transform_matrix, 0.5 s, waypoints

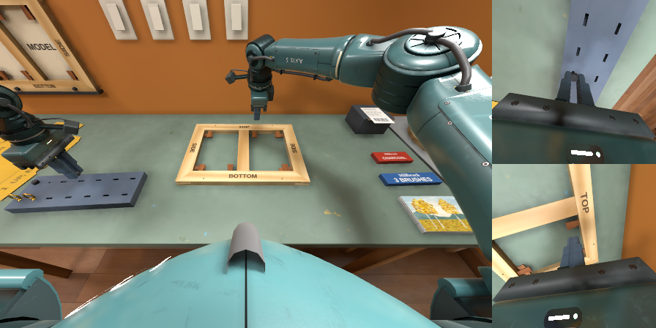R 629 -38 907, 24 0 -97, 97 0 24, 0. L 405 482 867, 0 0 -100, -100 -5 0, 12. Base. Head 0 47. Camera 109 0 1217, 68 0 -73, 0 -100 0
right matrix: 0.000 0.971 0.239 0.629 1.000 0.002 -0.004 -0.038 -0.004 0.239 -0.971 0.907; gripper: 0.000
left matrix: 0.049 -0.999 0.002 0.405 -0.999 -0.049 0.004 0.482 -0.003 -0.002 -1.000 0.867; gripper: 0.012
base: 0.000 0.000 0.000
head: 0.000 0.822

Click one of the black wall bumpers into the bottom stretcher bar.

left matrix: 0.017 -1.000 0.003 0.416 -1.000 -0.017 -0.005 0.275 0.005 -0.003 -1.000 0.863; gripper: 0.000
